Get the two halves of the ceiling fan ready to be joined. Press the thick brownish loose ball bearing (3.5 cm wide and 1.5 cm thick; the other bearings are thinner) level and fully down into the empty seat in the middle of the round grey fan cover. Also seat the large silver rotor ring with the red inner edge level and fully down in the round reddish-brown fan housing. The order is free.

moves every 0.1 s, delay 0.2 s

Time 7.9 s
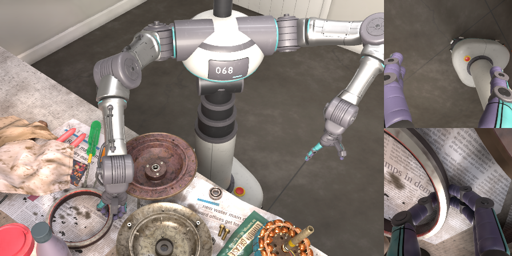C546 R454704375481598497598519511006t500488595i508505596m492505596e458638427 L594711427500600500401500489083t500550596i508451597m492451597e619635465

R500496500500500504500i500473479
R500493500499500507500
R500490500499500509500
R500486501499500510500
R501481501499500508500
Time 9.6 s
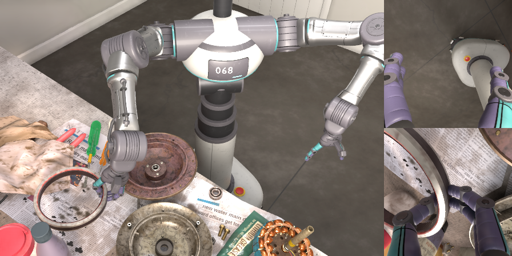C546 R453684375462592496592538511005t500488595i508504596m492504596e464626430 L594711427500600500401500489083t500550596i508451597m492451597e619635465

R543496523500515499500
R545497524499516499500e519488506
R545497524499517498500
R544496525500517498500
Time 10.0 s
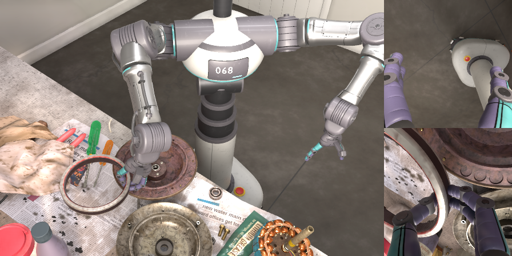C546 R468683383464593502593536494005t500488595i508504596m492504596e471620432 L594711427500600500401500489083t500550596i508451597m492451597e619635465

R541497524500516498500
R533500520500513499500
R525503515500510500500
R516508510500505500500
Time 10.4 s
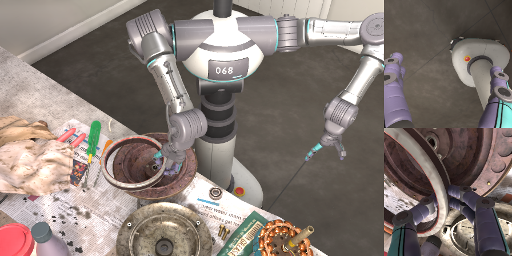C546 R487682394469595509590532470005t500488595i508504596m492504596e479616435 L594711427500600500401500489083t500550596i508451597m492451597e619636465

R509512506
R504508503
hold
Rt500533467i500474481
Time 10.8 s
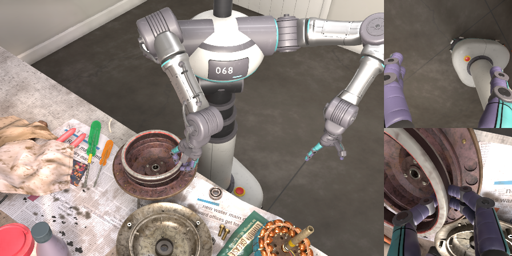C546 R495686399471595511587531462005t500488595i508504596m492504596e484616435 L594711427500600500401500489083t500550596i508451597m492451597e619636465

hold
R499499500
R500503501500501502500
R500506502
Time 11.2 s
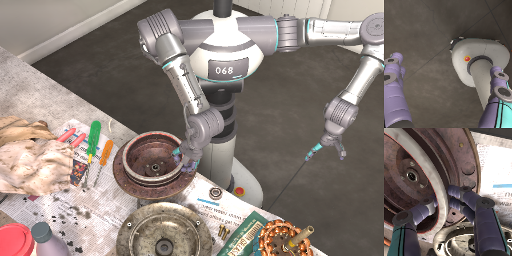C546 R495687399471595511587531462005t500488595i508504596m492504596e484616435 L594711427500600500401500489083t500550596i508451597m492451597e619636465

R500505501
R500504501500499501500
R500503500499499500500
R500502500499500499500
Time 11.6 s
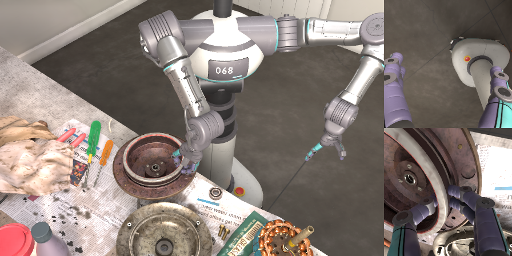C546 R495689399471595511587531461005t500488595i508504596m492504596e485617434 L594711427500600500401500489083t500550596i508451597m492451597e619636465

hold
Ri500475482m500474480
hold
hold
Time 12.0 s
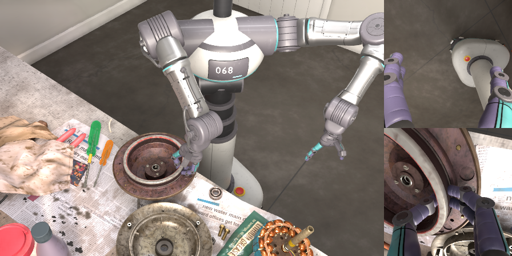C546 R495690399472596510587529461005t500488595i508504595m492504596e484617434 L594711427500600500401500489083t500550596i508451597m492451597e619636465

R500502500500500500500t500522487i500486493m500485492
Rt500499500i500499500m500499500
Ri500501500m500501500
hold
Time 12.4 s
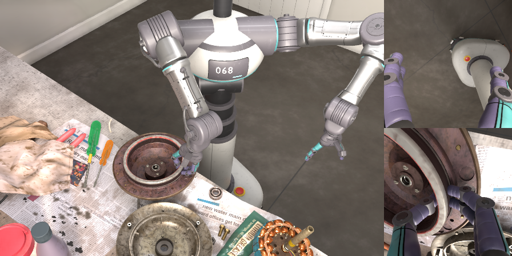C546 R495690399473596510588529461005t500487595i508504595m492504596e484617434 L594711427500600500401500489083t500550596i508451597m492451597e619636465

R499501501t500501499i500503501m500503501
Ri500504501m500503501
Rt500497500i500508502m500508502
Rt500495500i500514502m500514502
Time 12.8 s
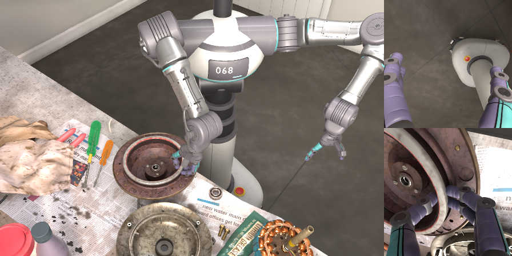C546 R495690399473596510588529461008t500485596i508504595m492504595e484617434 L594711427500600500401500489083t500550596i508451597m492451597e619636465

R500501500t500494500i500516502m500517502
Rt500497500i500517502m500518502
Rt500501500i500517503m500517502
Ri500512502m500517502
